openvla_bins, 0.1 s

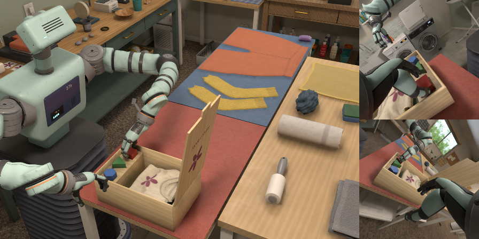R -249 215 1105, 16 73 67, 73 -54 42, 60, tips 12 3 105, 17 76 105, 3 76 105. L -177 106 1372, -21 75 63, 46 -49 74, 40, tips 13 -15 105, 17 -68 105, 4 -68 105. Base. Camera 1004, -3 -81 -58

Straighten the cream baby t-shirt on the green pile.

128 128 128 128 128 128 191 128 128 128 128 128 128 128 128 128 128 128 128 128 128 128 136 128 128 128 128 127 128 128 128 128 128 128 128
